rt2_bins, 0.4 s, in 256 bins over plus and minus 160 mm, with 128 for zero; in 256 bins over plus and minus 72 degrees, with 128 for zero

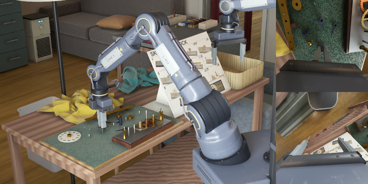R 443 -42 1048, 0 0 -100, 0 100 0, 110. L 465 483 844, 1 0 -100, -96 -28 -1, 10. Base. Camera -1151 777 1632, 89 -25 -37, -28 -96 -4

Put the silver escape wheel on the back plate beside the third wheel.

0 128 128 128 128 128 128 0 126 126 144 129 128 127 255 128 128 128
